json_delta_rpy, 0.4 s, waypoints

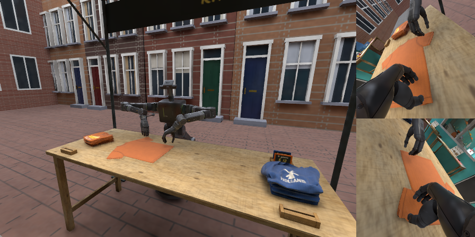R 435 -67 51, 0 -1 -100, 70 71 0, 42, tips 14 19 124, 21 75 125, 4 76 125, -13 76 122, -28 78 109. L 509 218 51, 0 0 -100, -30 95 0, 42, tips 15 -18 124, 21 -75 125, 4 -76 125, -12 -76 122, -28 -78 109. Base. Camera 1650 849 545, -88 -42 -22, -43 90 0

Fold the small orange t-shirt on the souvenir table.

{"right": {"position": {"x": -1.1, "y": 9.3, "z": 0.3}, "rotation": {"roll": 0.4, "pitch": 0.0, "yaw": 10.0}, "grip": 0.55, "thumb": {"thumb_x": 0.4, "thumb_y": -5.6, "thumb_z": 0.0}, "index": {"index_x": 0.0, "index_y": 5.8, "index_z": 0.0}, "middle": {"middle_x": 0.0, "middle_y": 5.9, "middle_z": 0.0}, "ring": {"ring_x": 0.0, "ring_y": 5.5, "ring_z": 0.0}, "little": {"little_x": -0.1, "little_y": 5.9, "little_z": 0.0}}, "left": {"position": {"x": -6.1, "y": -6.5, "z": -0.3}, "rotation": {"roll": 0.2, "pitch": 0.2, "yaw": -12.8}, "grip": 0.55, "thumb": {"thumb_x": -0.1, "thumb_y": 5.8, "thumb_z": 0.0}, "index": {"index_x": 0.0, "index_y": -5.9, "index_z": 0.0}, "middle": {"middle_x": 0.0, "middle_y": -4.9, "middle_z": 0.0}, "ring": {"ring_x": 0.0, "ring_y": -5.5, "ring_z": 0.0}, "little": {"little_x": 0.6, "little_y": -5.3, "little_z": 0.0}}, "base": {"forward": 0.0, "left": -0.1, "turn_left": 0.0}}
